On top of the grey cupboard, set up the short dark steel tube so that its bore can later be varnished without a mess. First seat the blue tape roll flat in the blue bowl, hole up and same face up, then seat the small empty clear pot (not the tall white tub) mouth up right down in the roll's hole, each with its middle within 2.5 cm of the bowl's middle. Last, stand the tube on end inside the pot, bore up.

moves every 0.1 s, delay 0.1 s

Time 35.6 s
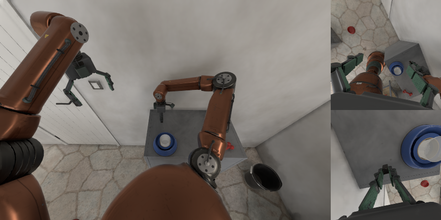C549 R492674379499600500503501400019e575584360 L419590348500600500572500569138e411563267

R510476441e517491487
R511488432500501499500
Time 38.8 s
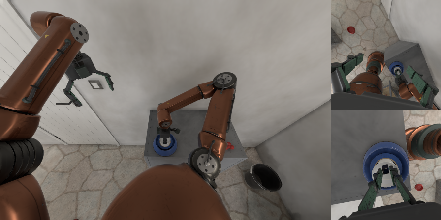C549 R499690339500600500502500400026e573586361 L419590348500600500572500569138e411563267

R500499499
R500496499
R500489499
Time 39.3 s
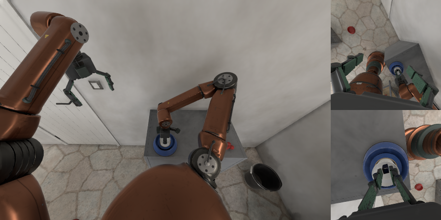C549 R499689339500600500502500400025e574585361 L419590348500600500572500569138e411563267

R500449500
R500439499
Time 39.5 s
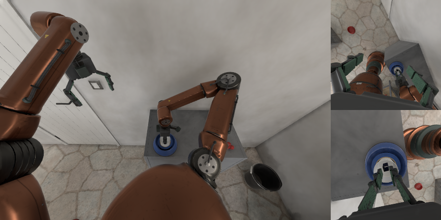C549 R499683339500600500502500400026e576584360 L419590348500600500572500569138e411563267

R500435499
R500442499
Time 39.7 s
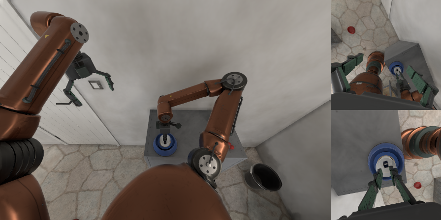C549 R499670339500600500502500400026e581582356 L419590348500600500572500569138e411563267

R500455499e508490491
R500471499
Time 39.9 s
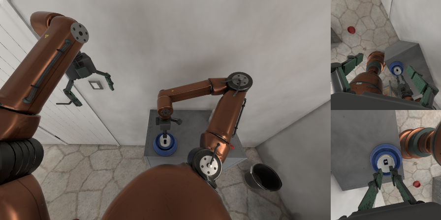C549 R499662339499600500502500400026e583581354 L419590348500600500572500569138e411563268

R500484499
hold
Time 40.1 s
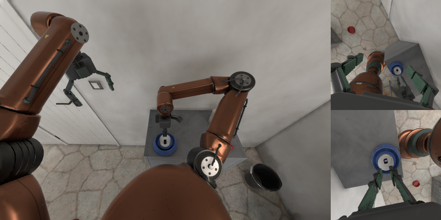C549 R499658339500600500502500400026e584580353 L419590348500600500572500569138e411563267

hold
hold
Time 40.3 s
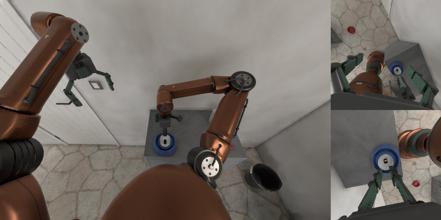C549 R499658339500600500502500400026e584580353 L419590348500600500572500569138e411563267

R500500500
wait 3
R500501500
hold
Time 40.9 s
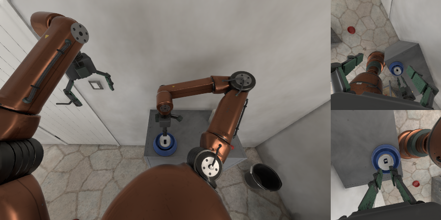C549 R499658339500600500502500400026e584580353 L419590348500600500572500569138e411563267

hold
hold
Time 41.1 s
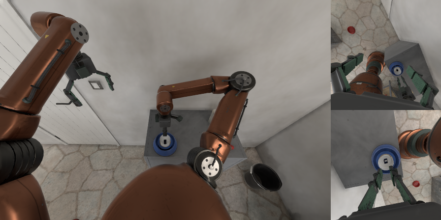C549 R499658339500600500502500400026e584580353 L419590348500600500572500569138e411563267

hold
hold
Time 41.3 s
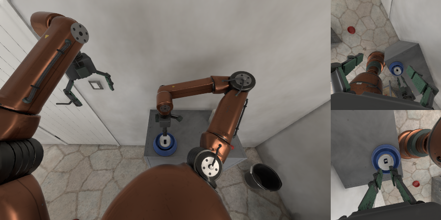C549 R499658339500600500502500400026e584580353 L419590348500600500572500569138e411563267

hold
hold
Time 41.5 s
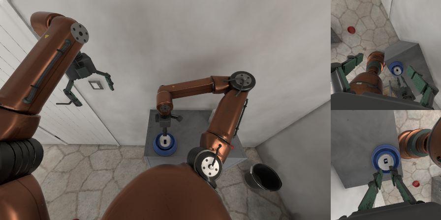C549 R499658339500600500502500400026e584580353 L419590348500600500572500569138e411563267

hold
hold
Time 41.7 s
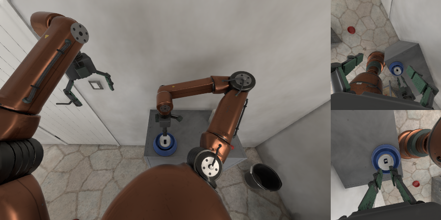C549 R499658339500600500502500400026e584580353 L419590348500600500572500569138e411563267

done
